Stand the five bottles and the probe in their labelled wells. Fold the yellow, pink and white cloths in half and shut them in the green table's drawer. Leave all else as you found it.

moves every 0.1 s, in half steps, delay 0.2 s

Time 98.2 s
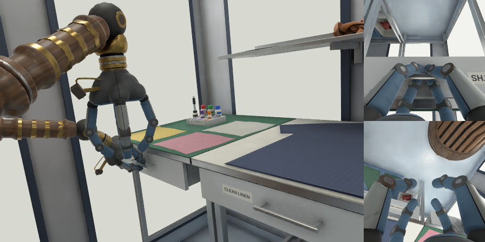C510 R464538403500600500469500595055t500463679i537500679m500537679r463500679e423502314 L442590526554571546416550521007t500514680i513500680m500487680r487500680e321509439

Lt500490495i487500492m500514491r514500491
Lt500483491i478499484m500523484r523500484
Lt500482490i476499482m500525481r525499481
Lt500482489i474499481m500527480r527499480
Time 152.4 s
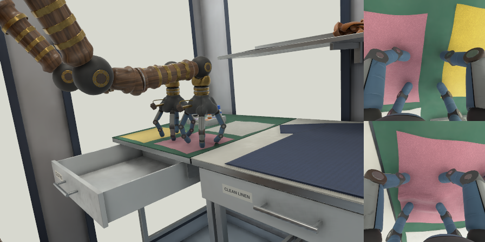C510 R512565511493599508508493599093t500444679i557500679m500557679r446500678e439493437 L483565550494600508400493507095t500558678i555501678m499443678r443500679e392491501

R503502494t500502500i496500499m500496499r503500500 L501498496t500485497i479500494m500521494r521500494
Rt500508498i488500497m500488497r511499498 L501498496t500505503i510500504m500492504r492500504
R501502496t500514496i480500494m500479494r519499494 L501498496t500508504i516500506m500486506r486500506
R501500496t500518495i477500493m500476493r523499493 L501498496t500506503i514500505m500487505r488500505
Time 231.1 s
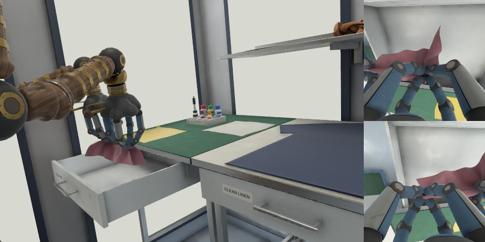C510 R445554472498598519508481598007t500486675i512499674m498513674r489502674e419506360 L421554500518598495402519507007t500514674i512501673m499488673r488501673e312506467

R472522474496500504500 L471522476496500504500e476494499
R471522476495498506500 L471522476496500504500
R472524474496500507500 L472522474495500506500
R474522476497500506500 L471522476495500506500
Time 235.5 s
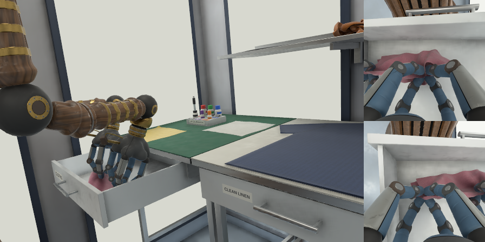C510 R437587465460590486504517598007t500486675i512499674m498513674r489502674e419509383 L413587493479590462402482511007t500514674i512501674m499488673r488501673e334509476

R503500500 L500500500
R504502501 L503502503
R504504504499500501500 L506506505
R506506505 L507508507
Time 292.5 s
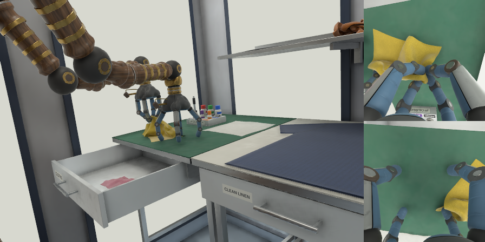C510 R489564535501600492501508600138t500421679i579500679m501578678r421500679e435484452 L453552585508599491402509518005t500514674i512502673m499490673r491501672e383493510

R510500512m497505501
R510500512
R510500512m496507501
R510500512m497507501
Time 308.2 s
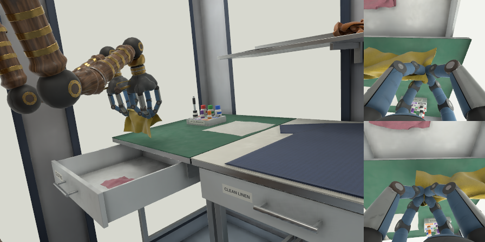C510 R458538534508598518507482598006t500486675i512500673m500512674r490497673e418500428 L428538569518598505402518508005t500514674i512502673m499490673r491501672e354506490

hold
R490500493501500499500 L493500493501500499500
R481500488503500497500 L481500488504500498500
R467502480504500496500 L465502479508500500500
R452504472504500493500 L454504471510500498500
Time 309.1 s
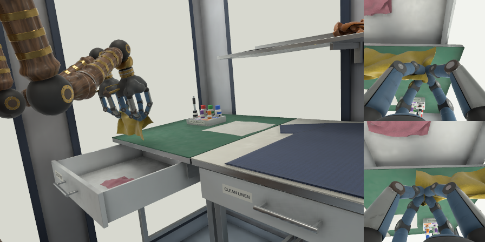C510 R446540528514597522506478597006t500486675i512500673m500512674r490497672e415505414 L416540563520597514402519509005t500514674i512502673m499490673r491501672e334508479

R459540470508502491500 L459540470512500492500
R468550476510502490500 L466548474511500491500
R477556478510500490500 L475554480510500490500
R482558481508500491500 L481556482508500491500i478498486e438484473
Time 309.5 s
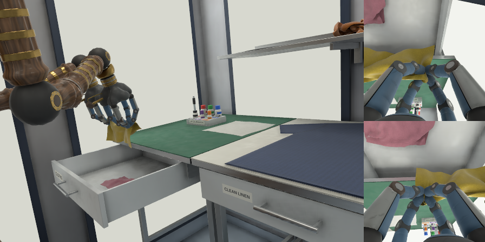C510 R436547522521594527505471596006t500486675i512500673m500512673r490497672e414507401 L406547557525594523403523510005t500514674i512502673m499490673r491501672e314506469

R490556488508500491500 L490556488508500491500
R493556493507500493500 L494556492508500491500
R498556496505500494500 L498556496507500493500
R501552499505498494500 L501554499505500494500
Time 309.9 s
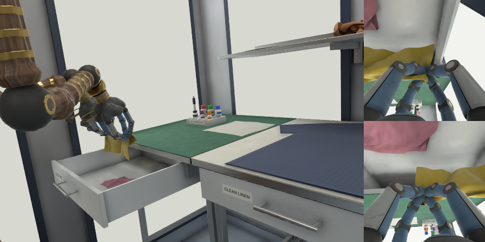C510 R433559519528590532503466594006t500486675i512500673m500512673r490497672e415508393 L403559554531591529405528512005t500514674i512502673m499490673r491501672e304503463

R503548500507498495500 L503550500504500493500
R506544500506500497500 L503544500
R506536500 L504538501503500497500
R504530501501500499500 L506534503
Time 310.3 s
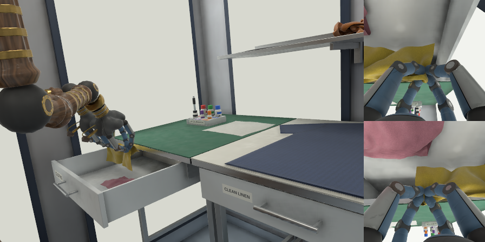C510 R433571520532588536501462592006t500486675i512500673m500512673r490497672e416508390 L403571555535588532406532512005t500514674i512502673m499490673r491501672e302502462

R504526501 L504528501
R503520503 L503522500
R503514500 L503514500
R501508499 L501510499
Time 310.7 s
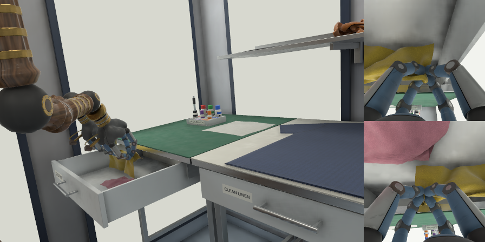C510 R434578521533587536501461592006t500486675i512500673m500512673r490497672e415508391 L404579556536588533407533513005t500514674i512502673m499490673r491501672e303503463

hold
hold
hold
hold
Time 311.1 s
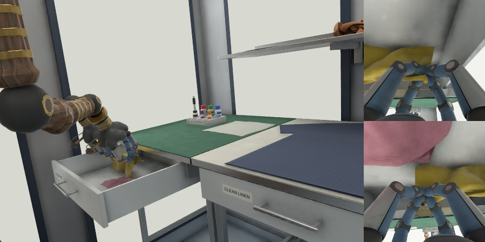C510 R434580521533587536501461592006t500486675i512500673m500512673r490497672e415508391 L404581556536588533407533513005t500514674i512502673m499490673r491501672e304503463

hold
R500500500
hold
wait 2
R498500496 L498500496
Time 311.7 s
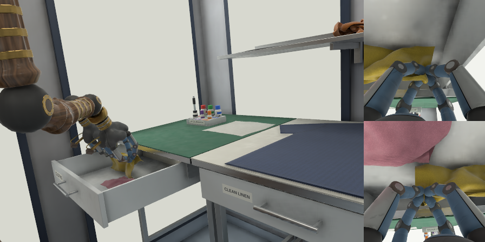C510 R434580521533587536501461592006t500486675i512500673m500512673r490497672e415508392 L404581556535588533407533513005t500514674i512502673m499490673r491501672e304503463

R495502493 L495502493
R491506489499500501500 L493506490499500501500
R488510486497500503500 L488510489497500503500
R485512486496500504500 L485512486496500504500
R484514485497500506500 L484514482496500504500
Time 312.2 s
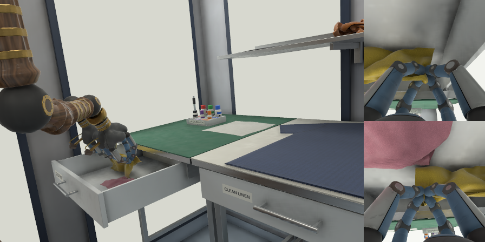C510 R433582519532588535501462593006t500486675i512500673m500512673r490497672e416508391 L403582554534588532406532512005t500514674i512502673m499490673r491501672e303503463

R482514484496500507500 L484514482495500506500
R481516482493498507500 L482514484495500509500
R482514484493498507500 L482514484495500509500
R484516485493500507500 L484516482493500507500
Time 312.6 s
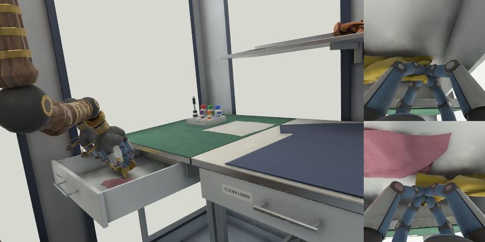C510 R429585516527591532502466594006t500486675i512500673m500512673r490497672e416508390 L399586551530591529405528511005t500514674i512502673m499490673r491501672e302502462

R484516482492500509500 L484516485493500507500
R482514484492500509500 L484516485492500509500m501521486
R484514485493500510500 L482514484492500509500
R484514485493500510500 L484514482492500509500
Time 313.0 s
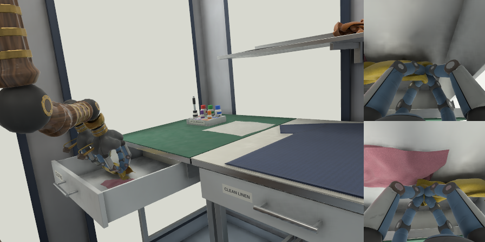C510 R425589513522594527504471596006t500486675i512500673m500512673r490497672e415508391 L395590548525594524403523510005t500514674i512502673m499490673r491501672e302502462

R484512482492500509500 L485514484490500510500t500487492
R485510484492498509500 L485512484490500510500
R485510486492498509500 L485510486493500510500
R488510486492500509500 L487508488495500509500r519498487
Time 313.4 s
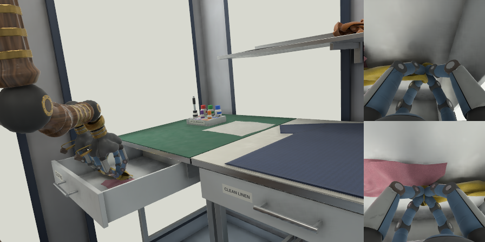C510 R421592510515596522505477597006t500486675i512500673m500512674r490497673e415508391 L391593544518597517402517509005t500514674i512502674m499490673r491502672e304503463

R493506490495500506500 L491506489495500506500t500486491
R495504493497500503500 L494504495
R497500494499500501500 L497500497499500501500
L500498497
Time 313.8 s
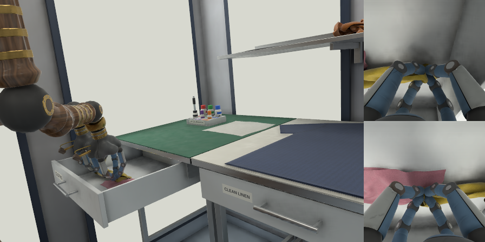C510 R419594508511598518506482598006t500486675i512500673m500512674r490497672e415508392 L389595543514598514401513508005t500514674i512502674m499490673r491502672e304503464

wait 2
Rt500513492i480500487m500480487r518503488 Lt500487492i479498486m501520486r518498488
Rt500511494i484500490m500484490r515503491 Lt500490494i482498489m501516489r514498491
Rt500508496i488500493m500488493r510503494 L500498497t500493496i486498492m501512493r510498494
Rt500506496i490500494m500489494r508503495 L498498496t500494497i488498494m501510494r508499496
R497498497499500501500t500503498i494500497m500494497r504503498 L498498496499500501500t500497498i493498496m501505497r503499498
Rt500496501i504500502m500503502r494503503 L500498494t500504502i504498502m501495502r493499503
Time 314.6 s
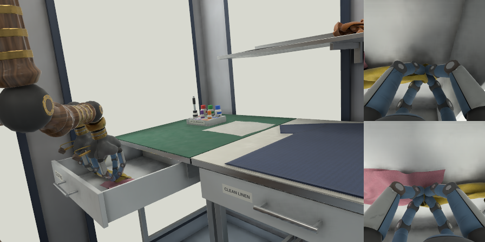C510 R419594507510598517506482598007t500486675i512500674m500513674r490497673e415508392 L389595542513598514401512508006t500515675i512502674m499490674r491501673e304503464

R498498496499500501500t500489503i512500504m500511504r486503505 L500498494t500510503i512498504m501486504r485499505
R498498496t500491503i512500505m500511504r487503505 L500498494499500501500t500509504i512498505m501487505r486499506
R497498497499500501500t500491502i512500503m500512503r487501503 L498496496t500509502i512499503m501487503r488499503
R497498497t500496500i505500501m500505501r494500501 L498496496499500501500t500503500i505500501m500495501r495500501
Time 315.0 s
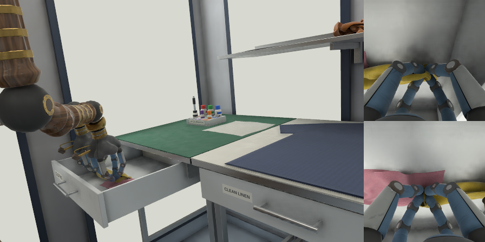C510 R418594507509598516506483598021t500479678i519500677m500519677r481500677e415508393 L389595542513598513401512508021t500522678i519501677m500481677r481501677e305503464

R498498496497500500500t500494500i506500500m500506500r494500500 L498498496t500505500i506500500m500494500r494500500
R497496494t500497500i503500500m500503500r497500500 L500498494500500503500t500502500i503500500m500498500r497500500
R494496495499500501500t500496500i504500500m500504500r496500500 L495496490499500504500t500504500i504500500m500496500r495500500
R491496492497500503500t500498500 L493496490497500503500i503500500
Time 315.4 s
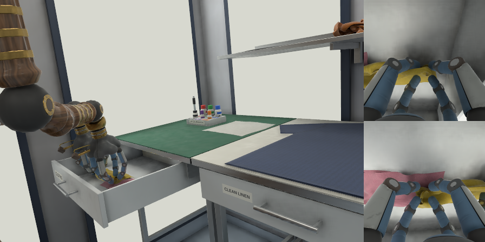C510 R418594507509599514506485599037t500471678i528500678m500528679r472500678e415508393 L388595541511599512401511508037t500528679i528500679m500472678r472500678e305503464

R488494489496500504500m500502500 L488496489497500503500
R487494488496500504500 L487494488496500504500
R487494485496500504500 L484494485496500504500
R485494484496500504500 L484494485496500504500
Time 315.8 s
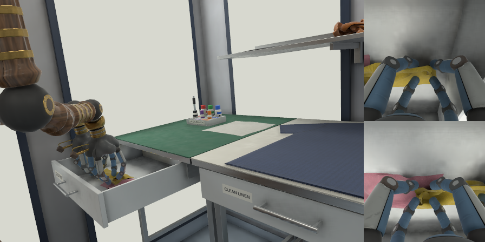C510 R416593505506599512507487599043t500469678i531500678m500531679r469500678e415508393 L386594539509599510401508508042t500531679i531500679m500469679r468500679e304503464

R485494484496500504500 L485494484496500504500
R487494485496500504500 L487494485495500506500
R485490486495500506500 L485490486495500506500
R487486488495500506500 L487486488496500504500
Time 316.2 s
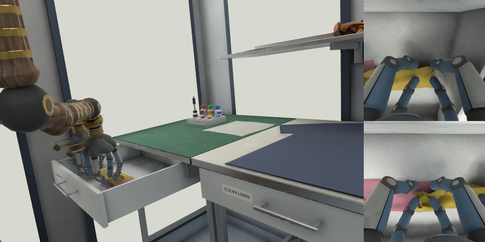C510 R412592502503600509507490599043t500469678i531500678m500531679r469500679e415508392 L383593536505600507400505508043t500531679i532500679m500469679r468500679e303503463

R491482489496500504500 L490480488497500506500
R493478490496500504500 L494474492496500507500
R498472496497500506500 L500470497496500504500
R506470503496500504500 L506466503497500503500
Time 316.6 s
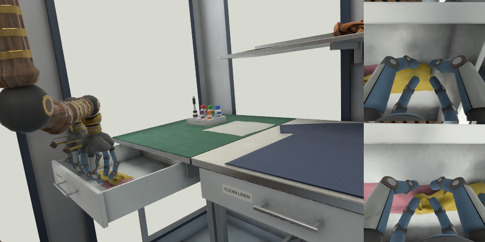C510 R410588500500600506508494600043t500469678i531500678m500531679r469500679e415508392 L380590534501600504400501508043t500531679i532500679m500469679r468500679e303503463

R513468509 L513462509
R518464516 L519460515499500501500
R518466516 L519462515
R517472513 L517468513
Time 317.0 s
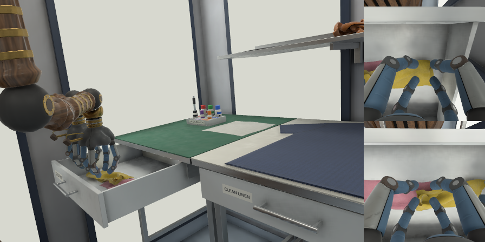C510 R411582501497600504508496600043t500469678i531500678m500531679r469500679e415508395 L382582535499600502400499507043t500531679i532500679m500469679r468500679e306504465

R514480508 L512476511
R509486505 L509484505
R501492501 L504492501
hold
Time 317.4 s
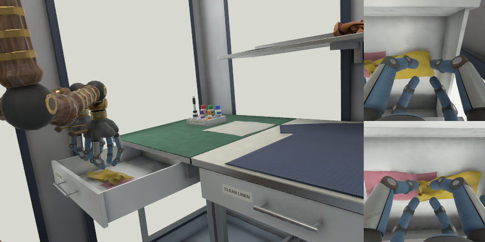C510 R415576504497600504508496600043t500469678i531500678m500531679r469500679e415508397 L385576538499600501400499507043t500531679i532500679m500469679r468500679e309505467

hold
hold
R501500501t500499500i501500500m500501500r499500500
R503504503t500497500i503500500m500503500r497500500
R503508506501500501500
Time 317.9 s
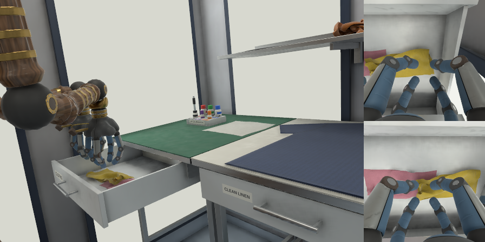C510 R415576504497600504508497600043t500469678i531500678m500531679r469500679e415508398 L386576538499600501400499507043t500531679i532500679m500469679r468500679e310505467

R506510508t500497500i503500500m500503500r497500500
R508512512t500497500i504500500m500504500r496500500
R508514515499500501500t500497500
R508516515t500496500i505500500m500505500r495500500
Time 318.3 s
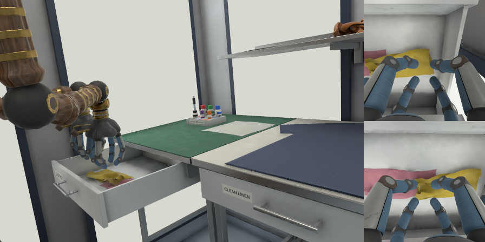C510 R416578506497600504508496600050t500465678i534500678m500535679r466500678e415508400 L386576538499600501400499507043t500531679i532500679m500469679r468500679e310505467

R508516515501500501500m500503500
R508516512t500495500i505500500m500505500r495500500
R506514514501500501500m500503500
R508514515t500495500i506500500m500506500r494500500e491496522
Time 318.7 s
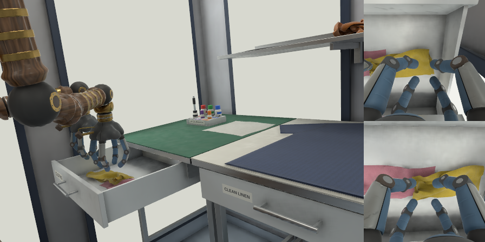C510 R418582510495600504508497600059t500461678i539500678m500539679r461500678e415507404 L386576538499600501400499507043t500531679i532500679m500469679r468500679e310505467

R508514515i503500500m500504500r497500500
R505518513t500495500i505500500m500505500r495500500
R508522512501500501500
R505526510t500497500i504500500m500503500r496500500
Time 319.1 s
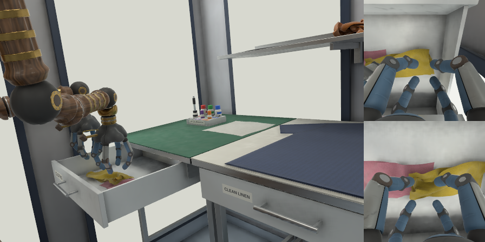C510 R419586514495600504507497600070t500455678i544500678m500545679r456500679e413506408 L386576538499600501400499507043t500531679i532500679m500469679r468500679e310505467

R504528504m500502500 L500498497
R501528501
R500526500
R500520497
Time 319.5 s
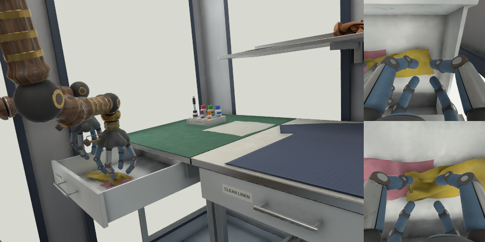C510 R420592516494600504507497600077t500452678i549500678m500548679r451500679e413506411 L386576538499600501400499507043t500531679i532500679m500469679r468500679e310505467

R500516497
R500512497
R500508497500500500500
R500504497
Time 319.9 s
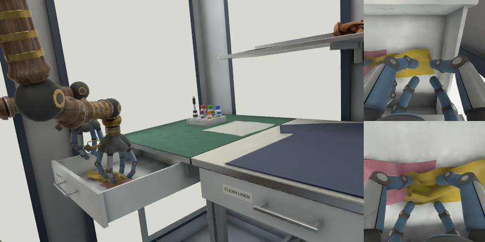C510 R420596516494600504507496600077t500452678i549500678m500548679r451500679e413505412 L386576538499600501400499507043t500531679i532500679m500469679r468500679e310505467

hold
R500502497r500500501
Rt500499501
Rr499500501
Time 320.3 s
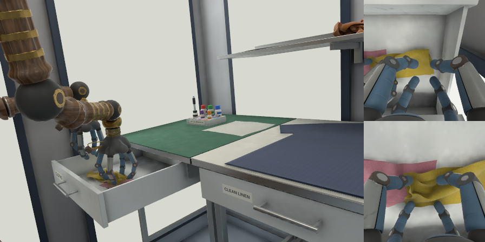C510 R420597516494600504507497600077t500452678i549500678m500548679r452500678e413505412 L386576538499600501400499507043t500531679i532500679m500469679r468500679e310505467

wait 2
R497502497t500497500i502500500m500502500r496500500
R496502499t500496500m500503500r496500501
R494502497t500494500i504500500m500504500r494500501
R494500497r494500501
Rt500493500i504500500m500504500r492501500
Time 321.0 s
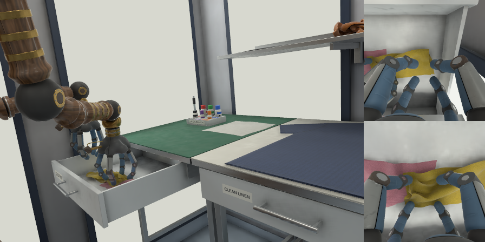C510 R420597516494600504507497600082t500449679i550500679m500551679r450499679e413505412 L386576538499600501400499507043t500531679i532500679m500469679r468500679e310505467

R496502496r493501500
R496502496t500493500i504500500m500504500r491501500
R494500497t500494500i504500500m500504500r491500501
Rt500494500i504500500m500504500r492500501
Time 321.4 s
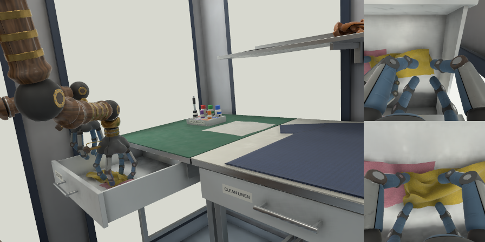C510 R419597516494600504507497600093t500442679i555500679m500555679r444500678e413505412 L386576538499600501400499507043t500531679i532500679m500469679r468500679e310505467

R497500497t500497500i505500500m500505500r491500501
R497502497t500501500
R494502497t500500501i505500500m500505500r491500500
Rt500499500m500503500
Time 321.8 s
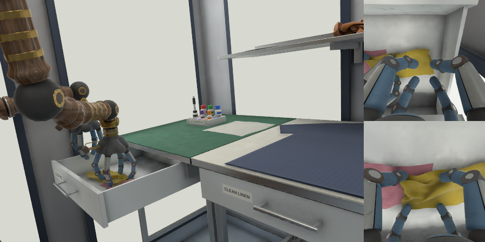C510 R418597516494600504507497600104t500436679i560500679m500560679r437500679e413505412 L386576538499600501400499507043t500531679i532500679m500469679r468500679e310505467

R497500497t500497500i504500500m500504500r492500500
R496500499i503500500
R494500497t500497500i504500500m500504500r495500501
R494500497r496500501
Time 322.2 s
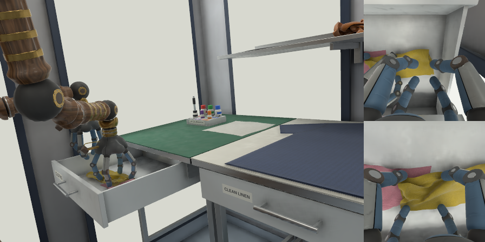C510 R417597516495600504507497600109t500435679i564500679m500564679r431500678e413505412 L386576538499600501400499507043t500531679i532500679m500469679r468500679e310505467

Rt500498500
R497502497r499500500
Rm500501500
Rr501500500
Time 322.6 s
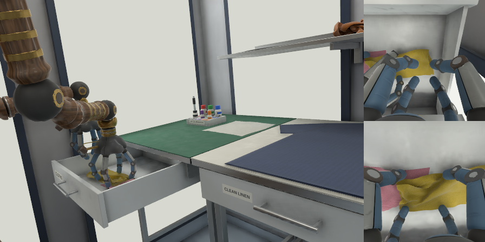C510 R416597516495600504507497600115t500433679i567500679m500567679r428500679e412505412 L386576538499600501400499507043t500531679i532500679m500469679r468500679e310505467

Rr502499501
R500500497r503499501
R500496497r504499501 L500494497
R500490497r504500500 L501490499
R500478497r504500500 L503484500
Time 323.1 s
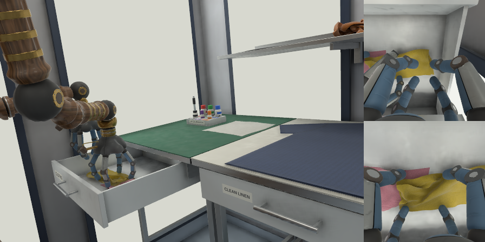C510 R416597516495600504507497600115t500432679i567500679m500567679r429500679e413505412 L386575538499600501400499507043t500531679i532500679m500469679r468500679e310505467

R501466499500500500500r502500500 L506478503
R506454497501500499500 L509472505501500499500
R510444495501500496500 L512468508503500497500
R517436494503500491500 L513466509504500496500
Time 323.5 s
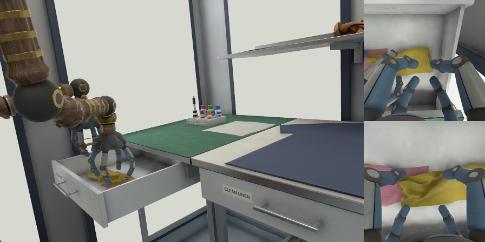C510 R416590516495600504507496600115t500432679i567500679m500567679r433500679e413506410 L387571539500600502400499507043t500531679i532500679m500469679r468500679e311505468

R521430492504500490500 L517464511504500493500
R522428491504500490500 L519464512505500491500
R524428492502502489500 L520464513507500493500t500501500m500499500
R528430493502502489500 L520466513505500494500
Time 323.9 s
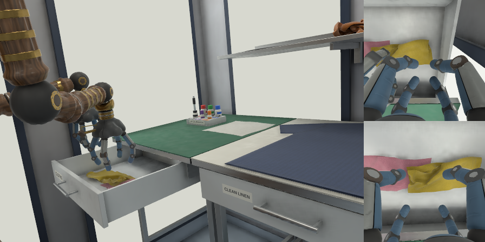C510 R421575515502600507507493599115t500432679i567500679m500567679r433500679e414507406 L391564542504600505400504508043t500531679i532500679m500469679r468500679e312506468

R531432496502500489500 L520468513504500493500t500502500i502500500m500498500r498500500
R538442500502500489500 L523472513504500493500
R545454504504500490500 L526476510504500496500t500503500i503500500m500497500r497500500
R555466508505500491500 L530480509503500497500t500503500i503500500m500497500r497500500
